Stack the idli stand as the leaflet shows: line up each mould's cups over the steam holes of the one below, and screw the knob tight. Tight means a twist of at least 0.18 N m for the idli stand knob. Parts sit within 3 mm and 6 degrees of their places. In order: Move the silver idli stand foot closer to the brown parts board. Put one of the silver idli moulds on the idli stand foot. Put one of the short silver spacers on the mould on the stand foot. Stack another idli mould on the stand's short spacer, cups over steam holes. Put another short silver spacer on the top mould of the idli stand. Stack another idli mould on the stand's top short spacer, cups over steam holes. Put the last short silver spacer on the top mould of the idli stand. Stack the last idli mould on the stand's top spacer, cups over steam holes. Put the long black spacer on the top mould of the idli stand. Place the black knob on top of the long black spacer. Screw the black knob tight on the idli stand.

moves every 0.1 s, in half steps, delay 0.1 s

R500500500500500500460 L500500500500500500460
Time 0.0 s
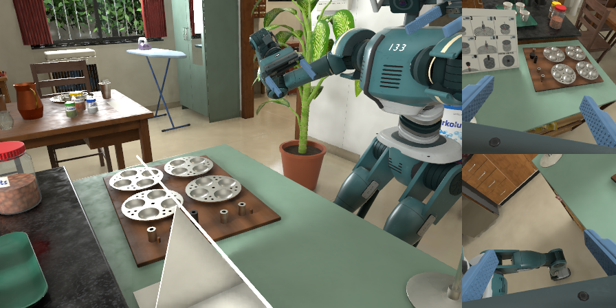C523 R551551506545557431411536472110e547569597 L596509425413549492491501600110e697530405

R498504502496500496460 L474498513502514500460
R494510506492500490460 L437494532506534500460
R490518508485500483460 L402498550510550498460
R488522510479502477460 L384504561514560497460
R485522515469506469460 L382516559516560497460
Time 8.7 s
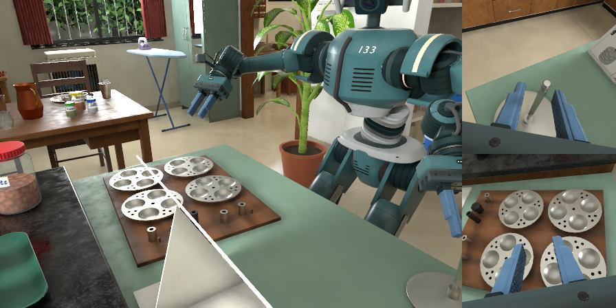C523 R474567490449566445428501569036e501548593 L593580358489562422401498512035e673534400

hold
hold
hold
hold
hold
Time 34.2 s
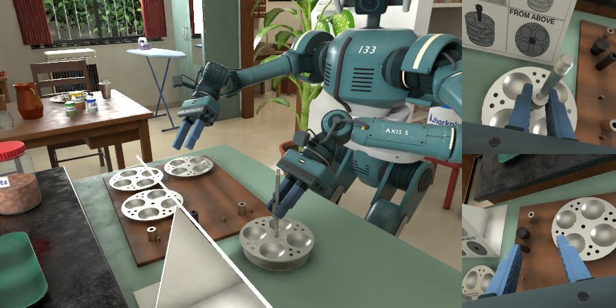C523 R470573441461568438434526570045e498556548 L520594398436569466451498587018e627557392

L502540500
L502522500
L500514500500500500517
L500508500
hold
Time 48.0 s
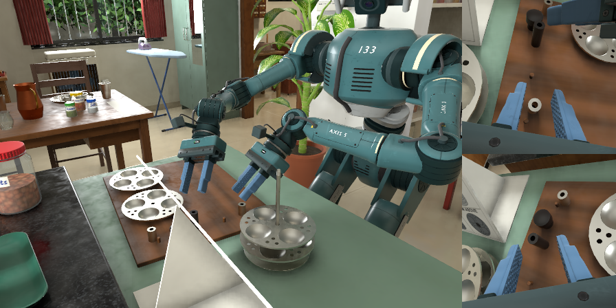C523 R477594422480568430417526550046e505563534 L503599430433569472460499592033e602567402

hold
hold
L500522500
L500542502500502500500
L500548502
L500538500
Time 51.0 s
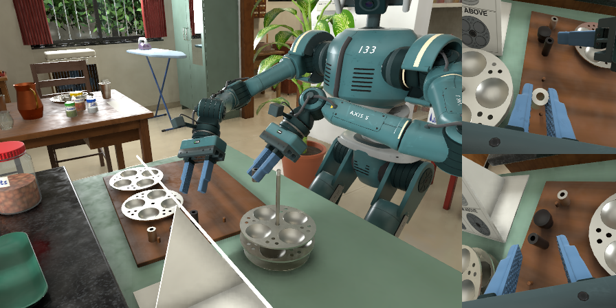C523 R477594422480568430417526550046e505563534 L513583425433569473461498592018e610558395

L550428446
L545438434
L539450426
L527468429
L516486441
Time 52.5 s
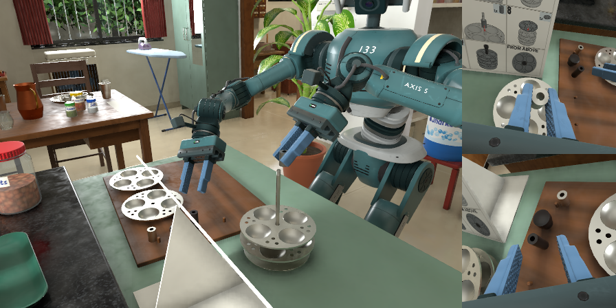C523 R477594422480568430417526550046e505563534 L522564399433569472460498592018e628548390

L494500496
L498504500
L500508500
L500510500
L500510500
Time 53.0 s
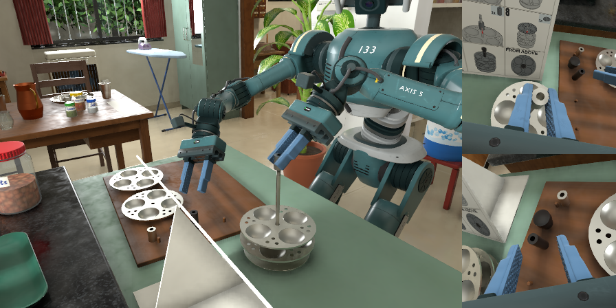C523 R477594422480568430417526550046e505563534 L520565398433569472461498592018e626548390

L500512500
L500516500
L500516500
L500514500
hold
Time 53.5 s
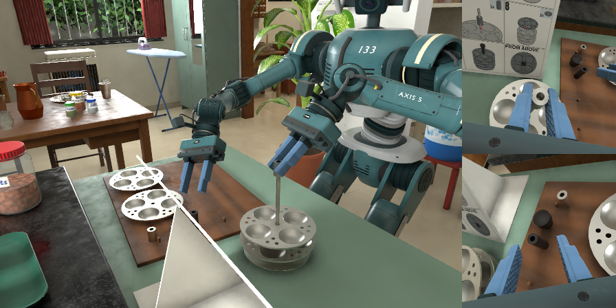C523 R477594422480568430417526550046e505563534 L520568398433569472460498592018e627550390

hold
hold
L498506498
L496504498
L500504496
L504506498
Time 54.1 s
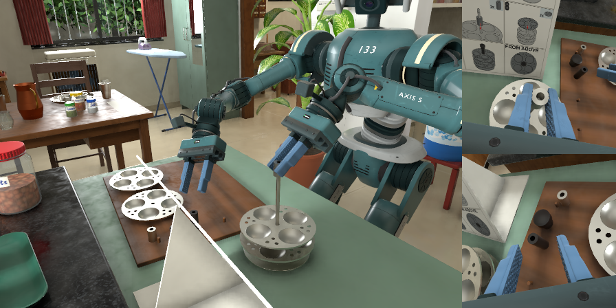C523 R477593422480568430417526550046e505563534 L520568398433569472460498592018e627550390

L504506502
L500508506
L496506502
L496502498
hold
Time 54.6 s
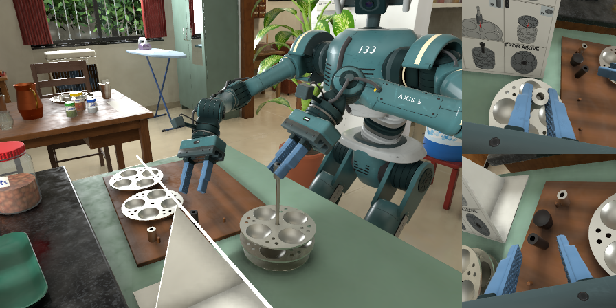C523 R477594422480568430417526550046e505563534 L520570398433569472460499592018e627550390

hold
L498516500
L500534500
L500548498
L500552498
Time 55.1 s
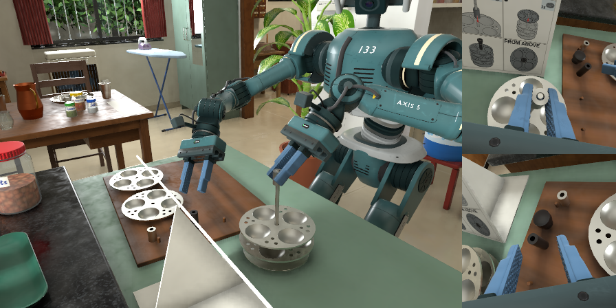C523 R477594422480568430417526550046e505563534 L520574398433569472460498592018e627551390

L500558500
L500560500
L500558500
L500554500
L500546500
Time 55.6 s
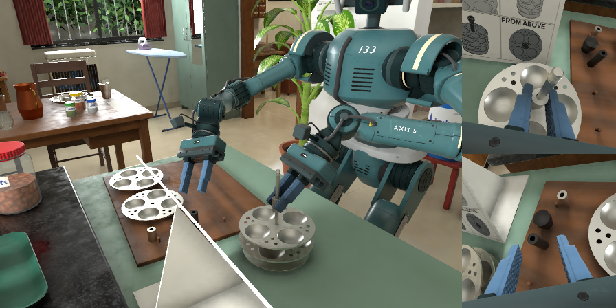C523 R477593422480568430417526550046e505563534 L520590398433569472460498592018e629557391

L500536500
L500522500
L500514500500500500517
hold
hold
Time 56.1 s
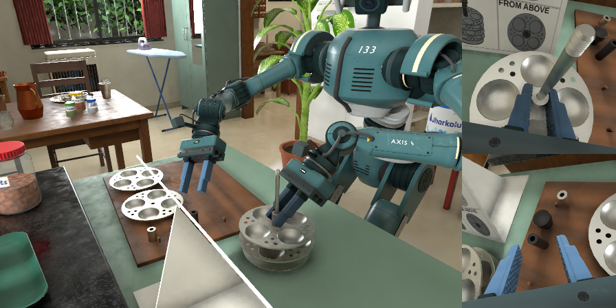C523 R477594422480568430417526550046e505563534 L520597398433569472460498592023e630560392

hold
hold
hold
L512492506
L526482511
L539472517
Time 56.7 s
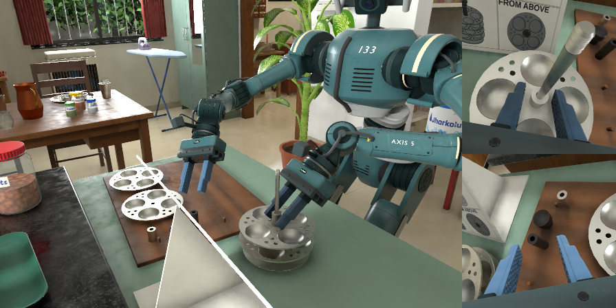C523 R477594422480568430417526550046e505563534 L521596398433569472460498592035e630560392

R498500504500500500538 L545466518
R479498527500504502500 L535474515
R456496552502506504500 L522486511
R439498570504506506500 L516492511
R431500579504508508500 L518494511
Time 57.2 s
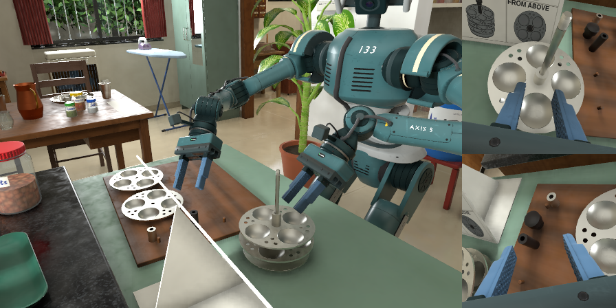C523 R473593428477569431418525552065e503563539 L530590402433569472460498592035e638556391

R427502583504510508500 L520494511
R425504581506510510500 L523494513
R425506581506510510500 L523496515
R425510581506512510500 L523496515
R423514581506514510500 L523498515
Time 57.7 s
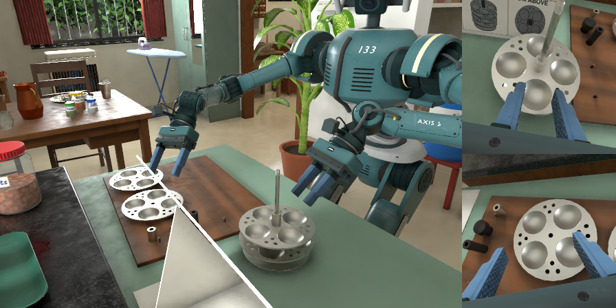C523 R453594450466569437421516560084e499562554 L536588406433569472460499592035e642554391

R423520579508514510500 L525500515
R425524579510514512500 L523506515
R429528577510514512500 L521510513
R440530564508512510500 L516512511
R458526546506510508500 L512512510
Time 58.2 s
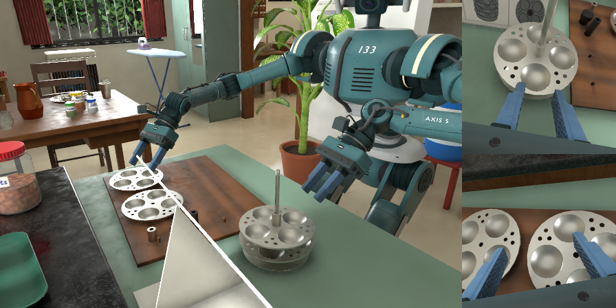C523 R433599471452570448429503570084e498562565 L542589409433569472460499592035e647553392

R479514525 L506508504
R492504508
hold
hold
hold
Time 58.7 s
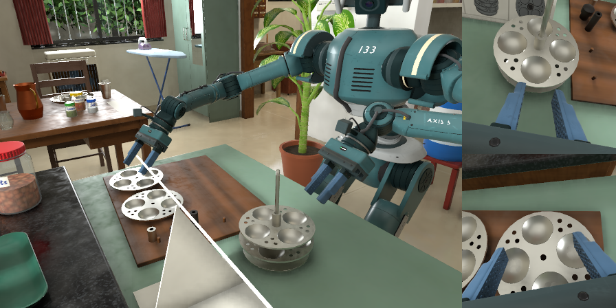C523 R427603478447570452432499573084e499562566 L543591411433569472460499592035e648553392

R502500500
R502510500
R500528500
R500536500
R500530500
R500522502
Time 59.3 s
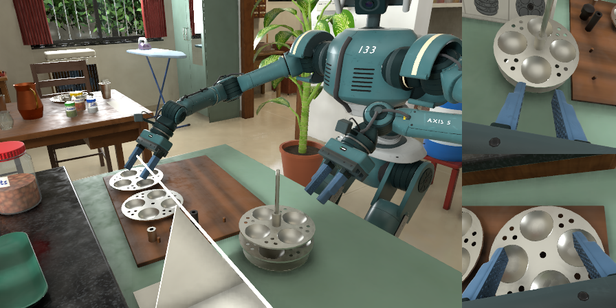C523 R428607477447570452432499573084e499564566 L543591411433569472460499592035e648553392

R500516500
R506508502
R516502507
R525500515
R531500519
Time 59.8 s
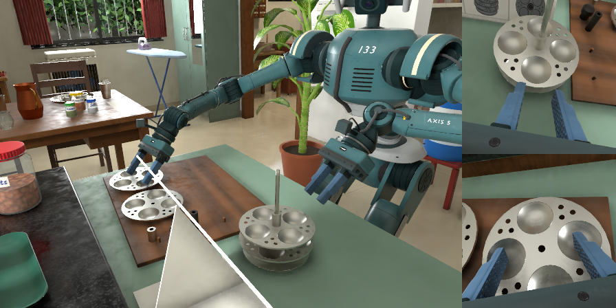C523 R429611478447570452432499573084e500566567 L543591411433569472460499592035e648553392

R541502522
R549502528
R555504532
R557504532
R559506532
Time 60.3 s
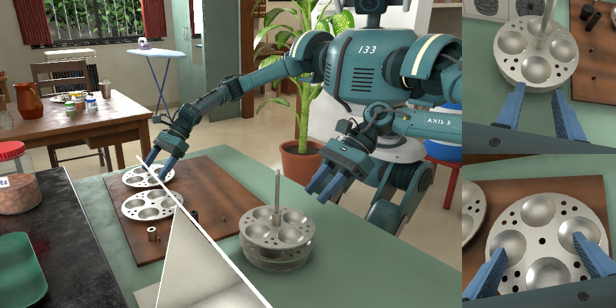C523 R440610485447569451432499573084e502567579 L543591411433569472460499592035e648553392

R559506532
R561508534
R561508534
R559508534
R559506532
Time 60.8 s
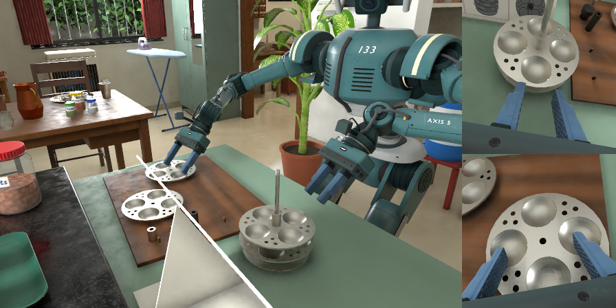C523 R456610493446569451432499573084e506567592 L543591411433569472460499592035e648553392

R553506528
R539508521502500498500
R523508513
R512508508
hold
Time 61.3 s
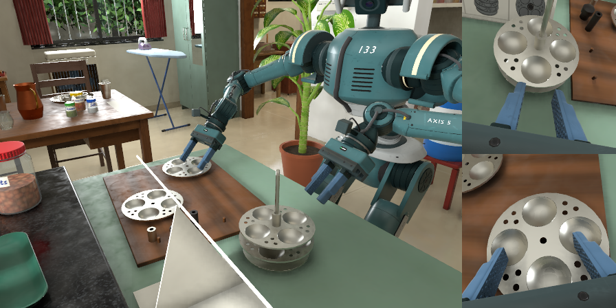C523 R467610499446569451432499573084e510565600 L543591411433569472460499592035e648553392

hold
hold
R496496500
R494484498
R492466496
R494460496500502500460 L496500504
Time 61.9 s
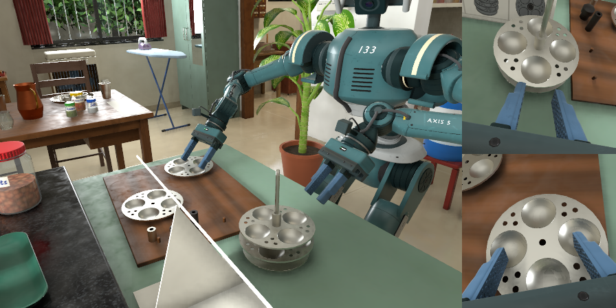C523 R467609499447569452432499573084e509565600 L543591411433569472460499592035e648553392

R492464498498508498460 L475498521502502502500
R492474502494514494460 L450496540504502502500
R492478508492516492461 L430494555506504502500
R493480514492518492500 L420494563508504502500
R491482516492518494500 L419498567508504504500
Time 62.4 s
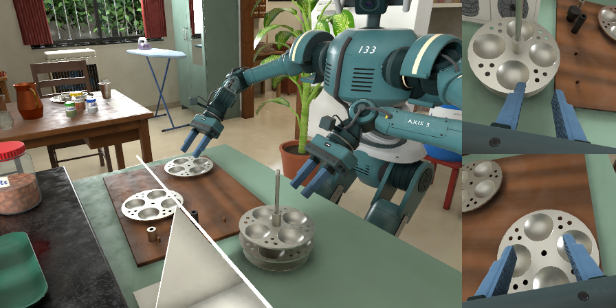C523 R465600500445570454439504579056e508562599 L534590418432569475462495592035e636559392

R491488518492518494500 L419500567508504504500
R491494520492518494500 L421502567508504504500e403520528
R491496522494516494500 L421506569508504502500
R493500522494514494500 L423508571508504502500
R493502522492514496500 L425510571508506504500
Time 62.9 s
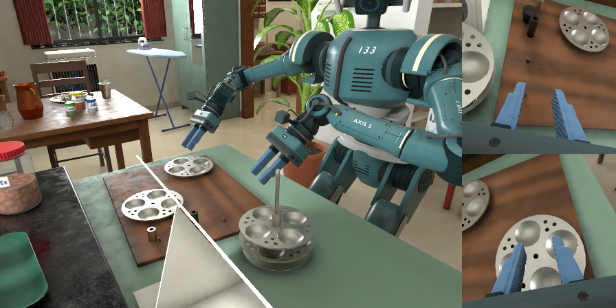C523 R463597505442569458453513587035e509561602 L512590437430569483465487593035e609566399

R493504522492514496500 L425514573508506504500
R493506520494514496500 L425516573508504504500
R493510518494512498500 L427518573508504504500
R493512518494512498500 L429520573508504504500
R495510516496510498500 L429520573508504502500
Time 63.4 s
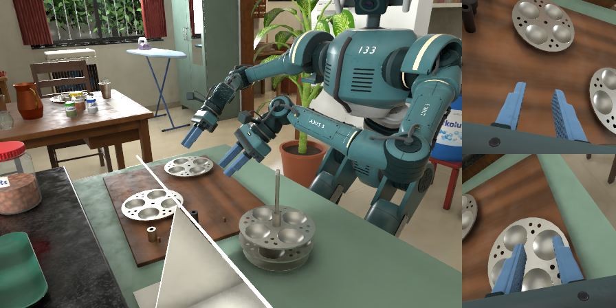C523 R461599510439568461465521591035e511561605 L492594457428569492470480593035e588570412

R495512514496510498500 L429522575508504502500
R494512512496508498500 L431524575506504504500
R496512512496508498500 L433522573506504504500
R498510508496506498500 L444520560506504502500
R498508506496504498500 L460514544506504502500
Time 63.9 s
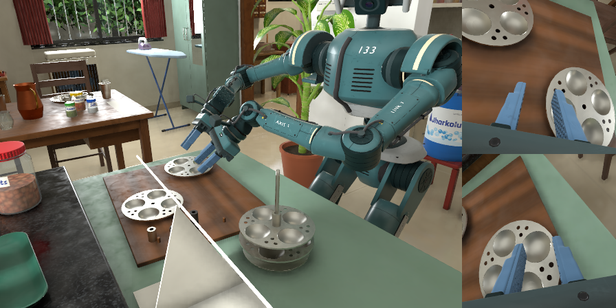C523 R460602514437568463473525593035e513561607 L473600477427568499473473592035e573571431

L479508523
hold
L500502500
hold
hold
